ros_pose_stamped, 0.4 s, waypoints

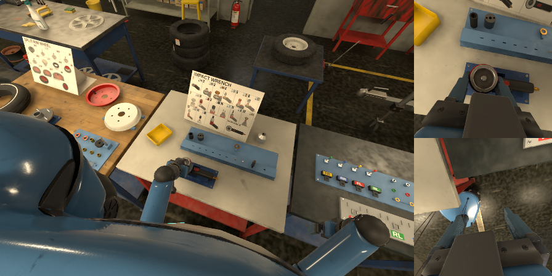R 292 -365 976, 0 0 -100, 0 -100 0, 94. L 399 259 931, 61 0 -80, -1 -100 0, 59. Base. Camera 90 36 1724, 52 18 -83, 34 -94 1
right_pose: {position: {x: 0.2916, y: -0.3654, z: 0.9756}, orientation: {x: 1.000, y: 0.000, z: 0.000, w: 0.001}}
right_gripper: {position: 0.0940}
left_pose: {position: {x: 0.3986, y: 0.2590, z: 0.9306}, orientation: {x: 0.948, y: -0.003, z: 0.320, w: 0.001}}
left_gripper: {position: 0.0590}
base: {forward: 0.0000, left: 0.0000, turn_left: 0.000}

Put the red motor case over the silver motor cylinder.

right_pose: {position: {x: 0.2920, y: -0.3659, z: 0.9755}, orientation: {x: 1.000, y: 0.000, z: 0.000, w: 0.000}}
left_pose: {position: {x: 0.3989, y: 0.2592, z: 0.9310}, orientation: {x: 0.948, y: -0.008, z: 0.319, w: 0.000}}
left_gripper: {position: 0.0700}
base: {forward: 0.0003, left: -0.0001, turn_left: 0.000}
